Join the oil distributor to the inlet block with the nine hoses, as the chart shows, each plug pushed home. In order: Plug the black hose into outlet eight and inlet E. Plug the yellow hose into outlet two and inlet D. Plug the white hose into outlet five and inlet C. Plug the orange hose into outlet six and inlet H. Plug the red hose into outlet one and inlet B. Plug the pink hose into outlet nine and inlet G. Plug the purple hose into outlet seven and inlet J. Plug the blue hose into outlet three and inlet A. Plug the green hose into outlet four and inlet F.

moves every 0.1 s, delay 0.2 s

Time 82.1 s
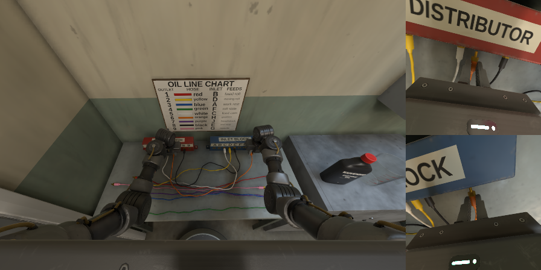C550 R574685366500600508600500500012e569631285 L455685366500599517600500501012e437634282 E500550

R500500515 L500500514
R500500517 L499500518
R500500516 L500501517
hold
R500500506 L500501506
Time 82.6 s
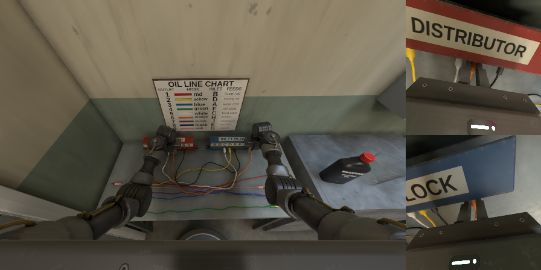C550 R574686371500600506600500500012e570628292 L455685371500599515600500500012e438632288 E500550

R500500500 L500501501
R500500498 L500501499
hold
hold
hold
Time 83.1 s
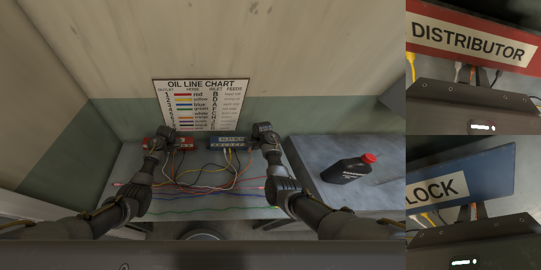C550 R574685370500600508600500500012e569629288 L455685370500599517600500501012e438632285 E500550

R500500499500499500510 L500500500500500500510
R500500499500500500509 L500500500500500500509
hold
R500499500500500500500
R500493499 L499493499
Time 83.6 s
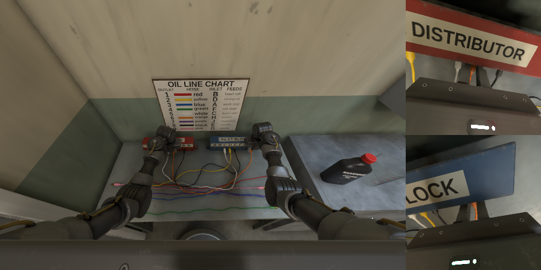C550 R574686370500600508600500500021e569629288 L455685370500599517600500501021e438632285 E500550

R500481498 L499480498
R503473494500506500500 L491472490500495500500
R508473487500517501500 L475474477500487499500
R512481480501526502500 L462483467499478499500
R515491476501529502500 L458492465499472498500
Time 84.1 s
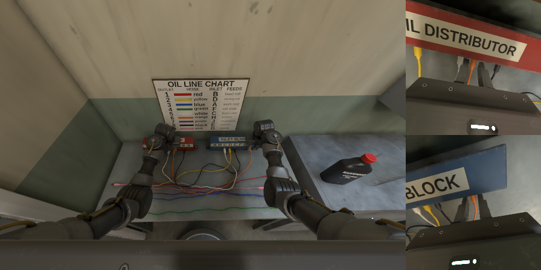C550 R574679369500600508600500498021e568629287 L454679368500598517600500503021e438633283 E500550

R518497474501530501500 L459498467499469498500
R520500474501530501500 L462501470498468498500
R519501475501530501500 L466501473499469498500
R519501475501530501500 L468501474500469498500
R519500474502530501500 L469501475500469498500
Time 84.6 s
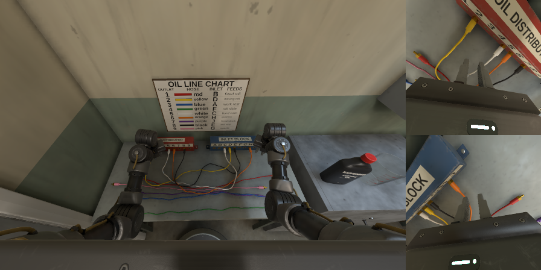C550 R582674357502599510587503450021e569636277 L434674353496599515588497548021e431640270 E500550

R519500473502530500500 L470501476500468497500
R518502474502530500500 L472502478500469497500e489504483
R519504475502530500500 L472505479501469498500e489503482
R518507476502530500500 L474507480501470499500
R518509477502530500500 L475510481501470499500
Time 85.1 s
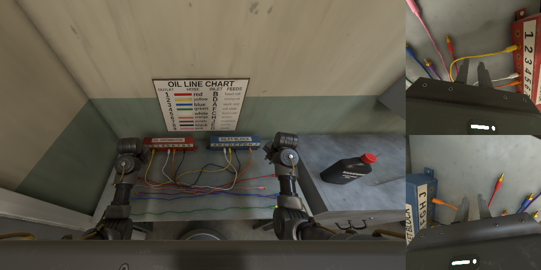C550 R591674344506599511549507413021e574641264 L419675341493599512549493587021e424643260 E500550

R516512479501526500500 L477511483501474498500
R513512484501518500500 L482511488501482499500
R509510490500510499500 L488508492501490500500
hold
hold
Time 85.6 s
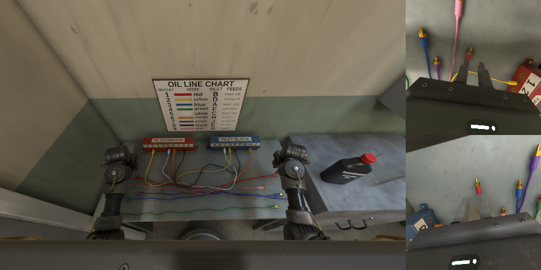C550 R600680332511599510503510401021e580643252 L406680332491599510502490599021e418644251 E500550

hold
hold
R500512499496498500500 L504513498495509500500
R500523498493496500500 L508524497492517500500
R499526499493496500500 L508527497492517500500
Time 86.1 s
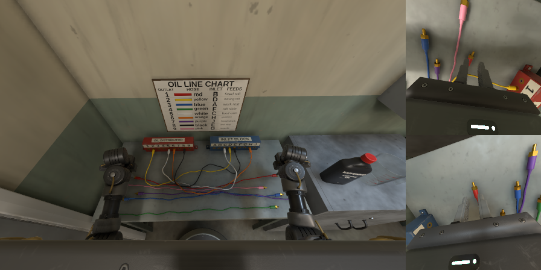C550 R601682332512599508502508400021e581643253 L406682331490599509505492600021e419644251 E500550

R499521500495498500500 L505520499495511500500
R500514500 L502514499
R500507499500500500479 L501508499499502500479
R500502499 L500503499
R500501500500500500500
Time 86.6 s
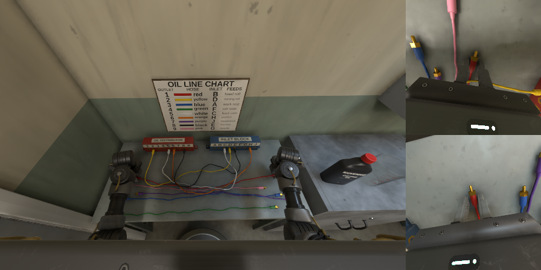C550 R601691331512599501505500400021e580642255 L408691330491600502522500598021e421644252 E500550

hold
hold
hold
R498488502502498500500 L500489502502501500500
R494474504504495500500 L500479504503504500500
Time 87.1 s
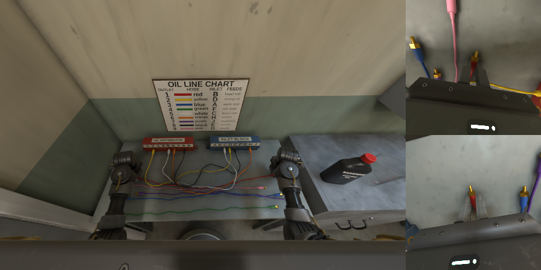C550 R601692331512599501505500400012e580642255 L408692330491600501522501597012e421644252 E500550

R485463507506486499500 L501474505504513500500
R475462510507478499500 L501477506504521501500
R461472513505472499500 L502479508504526501500
R450486514501470498500 L502481512503527502500
R443496515498470497500 L505485516501527502500
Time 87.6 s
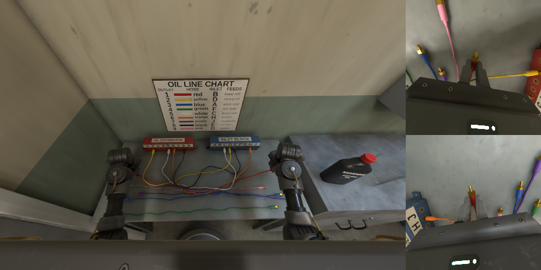C550 R593677335512599512528509404012e579643254 L408682332492599509542495590012e422644252 E500550

R443500515497470498500 L506490519499527502500
R443501515497470499500 L506494521498526501500
R443501515498470499500 L507497521498526501500
R442500515498470499500 L507499522498527501500
R443500514498470499500 L506502522498527501500
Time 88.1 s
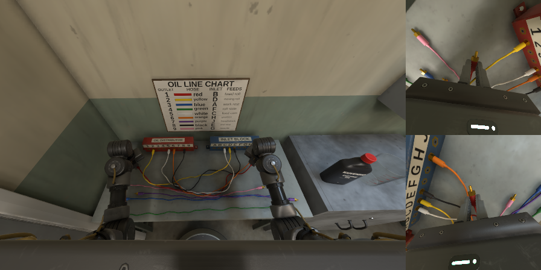C550 R562675344508599515577503436012e569642261 L411676342495599512582497557012e427642262 E500550

R442500514498470500500 L506504522498527501500
R443502516498470500500 L506506521498527501500
R447507519498471500500 L505510521498525501500
R453513521498473500500 L504514521498522500500
R470519523498482500500 L502517522499513500500
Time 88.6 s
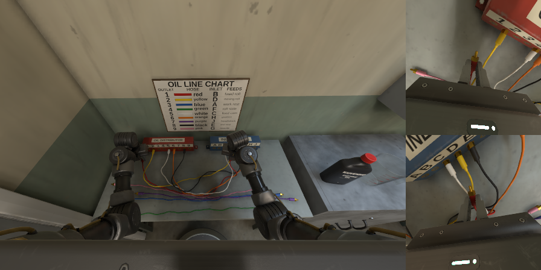C550 R533677352502599513599500484012e555638272 L415679353499600510599500512012e429638273 E500550

R488522524 L500517522500505500500
R499517523 L500512519
R501509519501500501500 L500506515
R501502511 L500501509
hold
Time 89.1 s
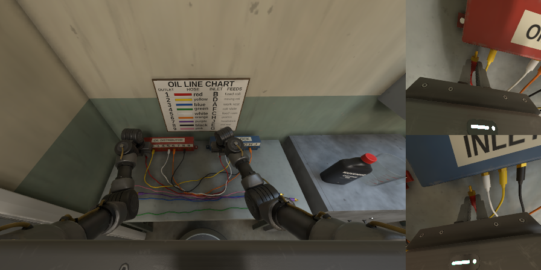C550 R525685363500599511600500501012e551632282 L415686363500600509600500500012e426635280 E500550

hold
hold
hold
hold
hold
